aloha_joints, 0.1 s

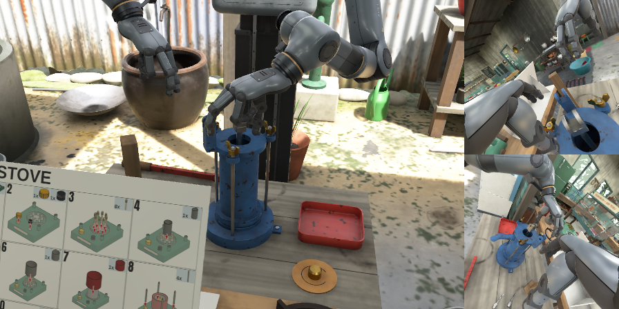R joints 113 95 -129 137 89 -24 4, 468 -186 343, -1 1 -100, 60 80 0, 93, tips 17 -10 123, 28 98 126, 6 102 124, -13 40 67. L joints 22 18 -24 109 44 -68 -13, 573 3 299, 12 -25 -96, -57 78 -28, 88, tips 17 5 124, 28 -98 125, 6 -103 124, -13 -40 67. Torso joints 673. Base. Camera 1312 126 685, -85 -15 -51, -17 98 0
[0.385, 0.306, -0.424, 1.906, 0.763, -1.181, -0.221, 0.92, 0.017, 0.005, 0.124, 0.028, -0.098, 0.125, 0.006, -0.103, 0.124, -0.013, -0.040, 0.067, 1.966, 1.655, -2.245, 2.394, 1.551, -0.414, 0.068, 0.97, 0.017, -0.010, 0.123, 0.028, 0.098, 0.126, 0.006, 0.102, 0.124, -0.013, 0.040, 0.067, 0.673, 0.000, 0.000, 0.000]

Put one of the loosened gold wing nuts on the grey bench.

[0.405, 0.281, -0.467, 1.901, 0.605, -1.230, -0.069, 0.69, 0.017, -0.007, 0.124, 0.027, -0.086, 0.125, 0.006, -0.091, 0.124, -0.013, -0.040, 0.067, 1.966, 1.654, -2.245, 2.393, 1.550, -0.414, 0.069, 0.77, 0.017, 0.001, 0.124, 0.027, 0.092, 0.124, 0.006, 0.090, 0.124, -0.013, 0.040, 0.068, 0.673, 0.000, 0.000, 0.000]
